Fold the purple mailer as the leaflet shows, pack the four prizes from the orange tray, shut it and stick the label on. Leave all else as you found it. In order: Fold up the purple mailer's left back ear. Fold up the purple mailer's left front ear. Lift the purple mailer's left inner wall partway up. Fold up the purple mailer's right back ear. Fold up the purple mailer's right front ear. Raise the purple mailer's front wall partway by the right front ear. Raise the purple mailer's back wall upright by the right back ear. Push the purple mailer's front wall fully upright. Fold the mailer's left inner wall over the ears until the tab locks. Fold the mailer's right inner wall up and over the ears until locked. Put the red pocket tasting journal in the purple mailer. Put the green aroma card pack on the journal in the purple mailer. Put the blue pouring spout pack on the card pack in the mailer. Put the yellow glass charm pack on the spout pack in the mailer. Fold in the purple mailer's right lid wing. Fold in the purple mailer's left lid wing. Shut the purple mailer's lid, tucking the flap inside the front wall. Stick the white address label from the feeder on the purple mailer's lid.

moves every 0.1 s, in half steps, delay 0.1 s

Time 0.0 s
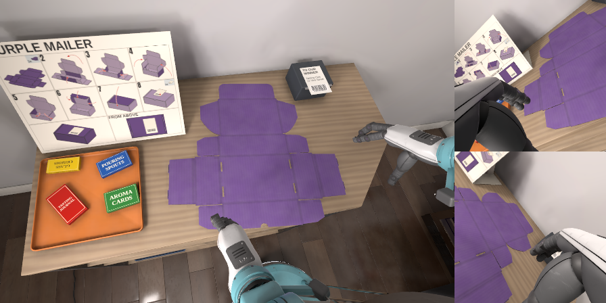C566 R590618301500600500455500589096t515488623i521606624m504606625e662610280 L509630254500600500545500411096t515512623i521394624m504394625e523639190

hold
B501504496
B504514485
B507527470
B511540456
B515550446
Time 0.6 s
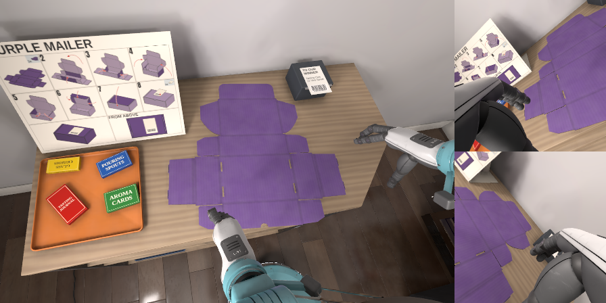C566 R590618299500600500461500592096t515488623i521606624m504606625e660610276 L506630258500600500539500408096t515512623i521394624m504394625e517639192

B517555440
B517557437
B517555439
B515550444
B512543453
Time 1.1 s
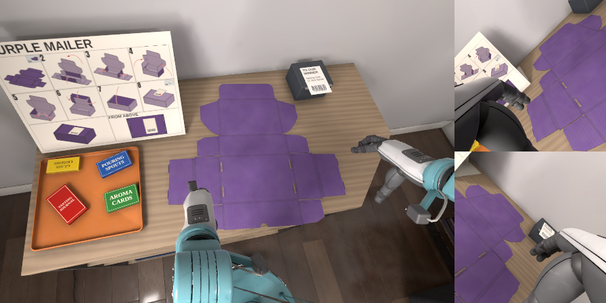C566 R583618292500600500483500599096t515488623i521606624m504606625e647610253 L492630271500600500517500401096t515512623i521394624m504394625e489639204

B509532465
B506519479
hold
hold
hold
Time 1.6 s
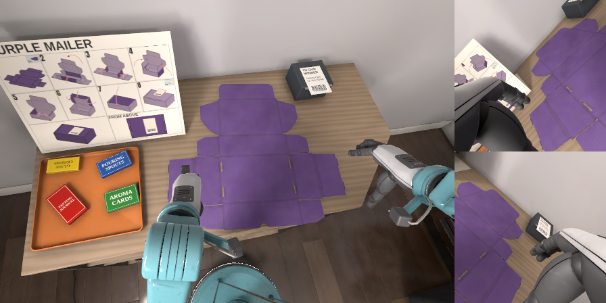C566 R580618290500600500492500600096t515488623i521606624m504606625e639610244 L487630278500600500508500400096t515512623i521394624m504394625e475639213

hold
hold
hold
hold
R500502500 L500502500
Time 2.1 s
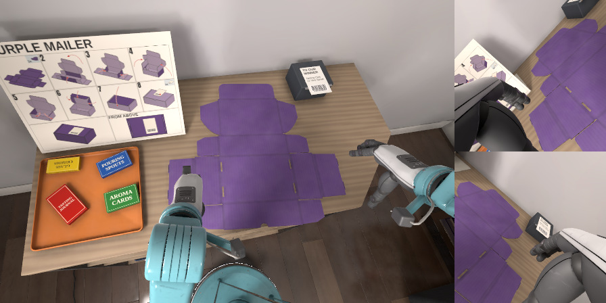C566 R581618290500600500492500600096t515488623i521606624m504606625e639610244 L488630277500600500508500400096t515512623i521394624m504394625e476639212

R499514501e496518501 L500514500e503514500
R500532500e493540504 L500532500e507532501
R500546500e493556504 L500546500e514546500
R500552503e493558501 L500552503e518548496
R500552500e494558500 L501552501e520546491
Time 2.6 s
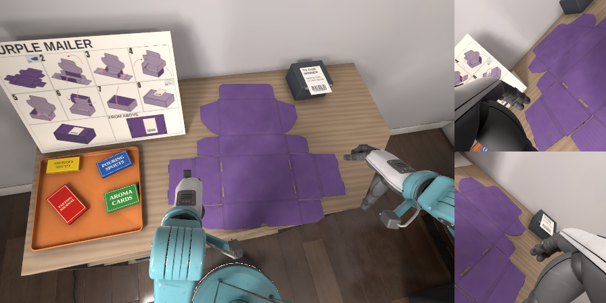C566 R581625290500600500492500600096t515488623i521606624m504606625e638618244 L488638277500600500508500400096t515512623i521394624m504394625e477645212

R500546500e493556501 L500550503497500500500e514544497
R500534500e480558509 L500542503e509542508
R500518503e477548514 L500524503e504532516
hold
hold
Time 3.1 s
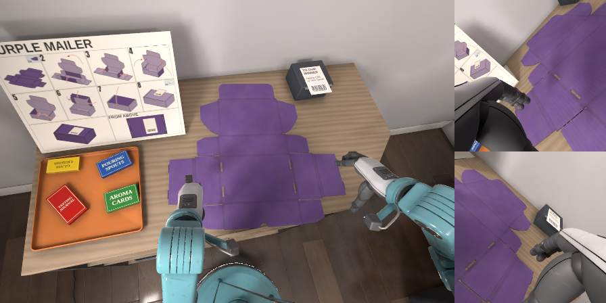C566 R581634291500600500492500600096t515488623i521606624m504606625e635632245 L488648278500600498508498400096t515512623i521394624m504394625e480656212

R500500497
hold
hold
hold
Li499500500m500510500
Li497500500m500534493
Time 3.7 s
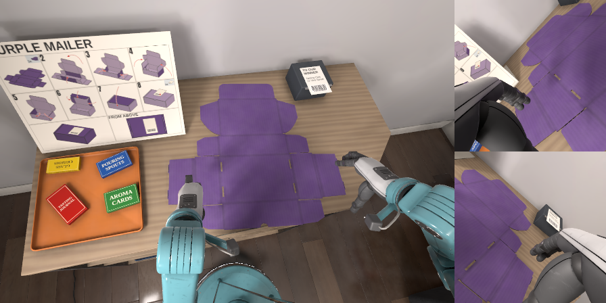C566 R581634290500600500492500600096t515488623i521606624m504606625e634633246 L488648278500600498508498400096t515512623i521394624m504394625e480656213

Li495500500m501555471
Li495500500m502551457
Lm502529460
hold
Lm500503491
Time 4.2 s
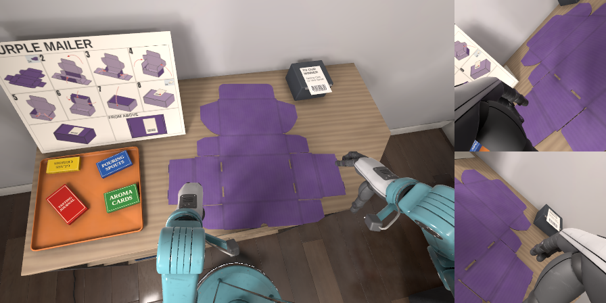C566 R581634290500600500492500600096t515488623i521606624m504606625e634633246 L488648278500600498508498400072t515512623i516395624m506454586e480656213

Lm500501494
hold
Ri499500500m500493500
Ri497500500m500467494
Ri495500500m501444473
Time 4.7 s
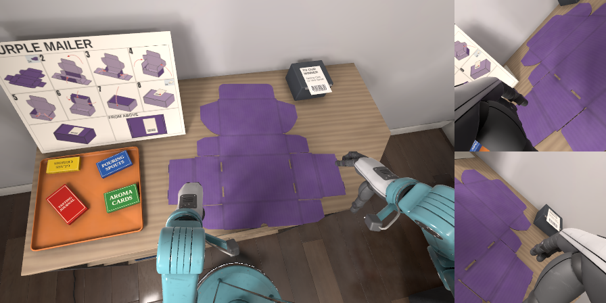C566 R581634290500600500492500600096t515488623i521606624m504605625e634633246 L488648278500600498508498400072t515512623i515395624m506457574e480656213

Ri495500500m502447456
Rm502469459
hold
Rm500497491
Rm500500494
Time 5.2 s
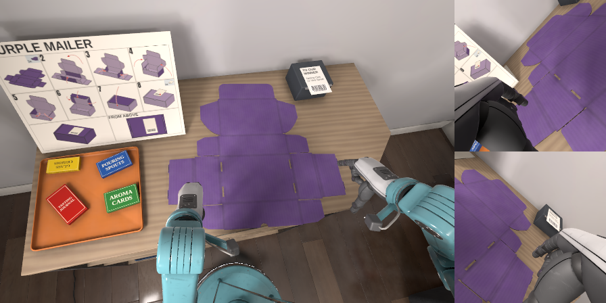C566 R581634290500600500492500600072t515488623i515605624m506544580e634633246 L488648278500600498508498400072t515512623i515395624m506457574e480656213

R499500501500498500500 L500500500500502500500t500498501i500506502
R482506510500474500500e520482500 L502500516501516499500t500493502i500513502e472498512
R462514519500446500500e541460504 L502498535506536497500t500488501i500516498e439496527
R452518526500428500500e535462507 L500498548507550496500t500488501i500512496e421490537
R448518527499424501500e511480511 L503498551506552494500t500490500i500509490e415484537
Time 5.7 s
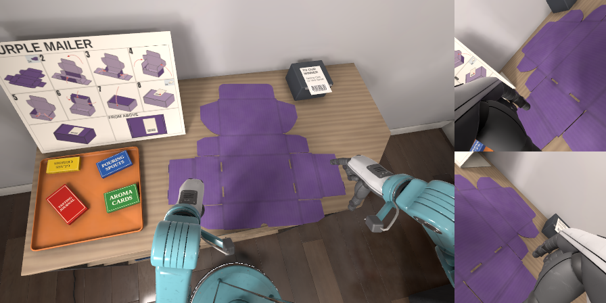C566 R578635292500600500480500598072t515488623i515605624m506544574e638629246 L488648280501600499500499400064t515509624i515404626m506457574e474656215

R448516527499422501500 L503498551506552494500i500510484e415476537
R446518526500422503500 L502498549506552494500i500505492e427474537
R446518529500424503500 L502498549506552494500t500500497i500503492e451474536
R448518527501424501500 L503498551506552494500t500496494i500502497e471476538
R451520524501424501500 L503496551507552493500t501490487e480474543
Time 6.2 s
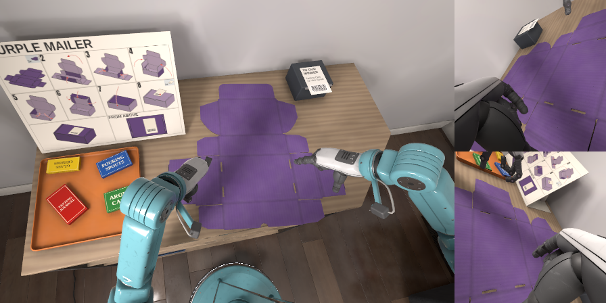C566 R565640299500600499422501562072t515488623i515605624m506544574e636626252 L489647293505600503454505411043t515496625i515420611m506457574e456650226

R452524523501426501500 L502498549506552494500t501488488i500501500e485472547
R448540522501438501500 L502498549506552494500t501489498i501507498m500500498
R442560522500454500500 L502498549507552496500t499504501i500500499m501500500
R441580517500470500500 L502500549507550496500t499500494m500500501
R446592512503482500500 L502504547507550496500t499501492m500500501
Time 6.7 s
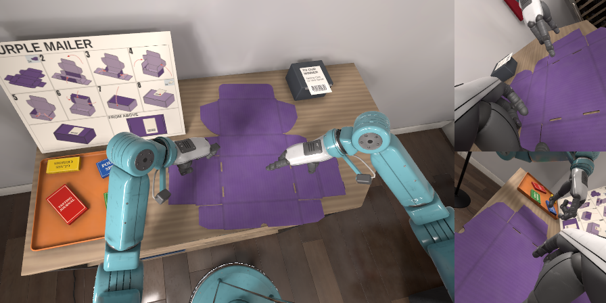C566 R549650305500600499400500501072t515488623i515605624m506544574e621625262 L490647308512599504416512447028t516484616i516426607m506457573e452642239

R465582504503490500500 L502510544506548494500t500498492
R484556502 L503518542506546494500t500499502i501504500
R497538500 L503536542504534496500t500501500i500500501
R501532501 L505554541503520497500t500500499
R500522500 L503568537501512496500i499498500
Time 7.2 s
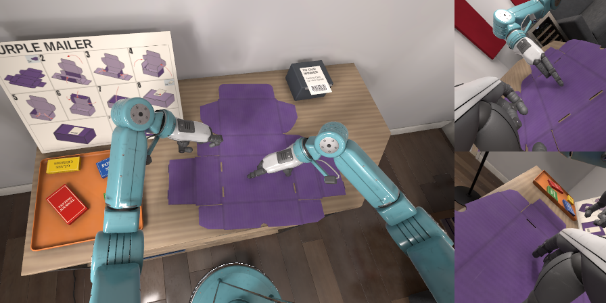C566 R541668307500600500400500492072t515488623i515605624m506544574e613631262 L491651320518598502403519485029t516484610i516424607m506457574e453630252

R501516499 L500574534501510496500e513470527
L499556524e506476520
Rt500502501
hold
Rt500503501 L500502500
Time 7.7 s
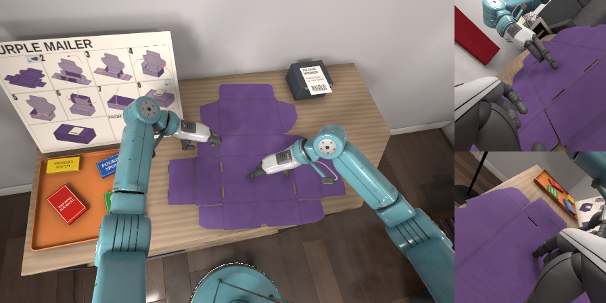C566 R541669307500600501400500492073t515486622i515605624m506544574e613631261 L491664327521598502403521493030t516484607i516422607m506457574e456624258

Ri500501500
Rt500503501
R503514500
R503516500t500504501 L499508501
R503518500 L497524500
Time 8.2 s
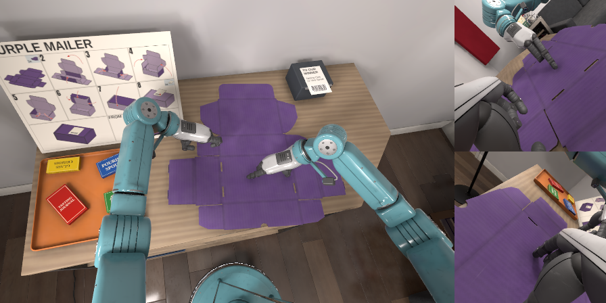C566 R541669307500600501400500492073t515487623i515605624m506544574e613631261 L491665326521598502403521492030t516484607i516422607m506457574e456624258

R503520500 L496536499
R503524500 L497534500
R501524499t500505502 L503524503
R500524500 L516512504
R499524499t500506502 L518504504
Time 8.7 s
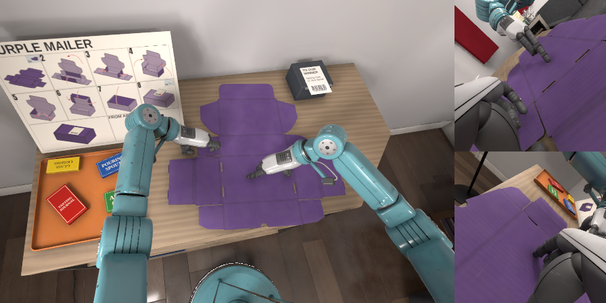C566 R541669307500600501400500492074t515486622i515605624m506544574e613631261 L491671326521598502403521492030t516484607i516422607m506457574e457625258

Ri501501499 L514496503
Rt500507502 L504488501
L504480501t500499499
Ri500503499 L506476503t500498499
Rt499509503i500504499 L511470503
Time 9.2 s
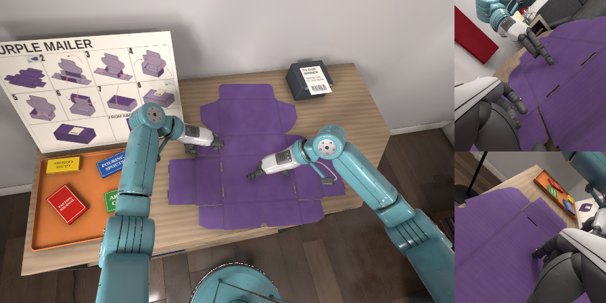C566 R540669307499600501400499492073t516485622i516604624m506544574e613631261 L493669326521598502402521492031t516485608i516422607m506457574e458625257

L517466503
Rt499510503i500503499 L524464504
Ri500503499 L533466504t501497499
Rt500510503 L538470504
L542476505
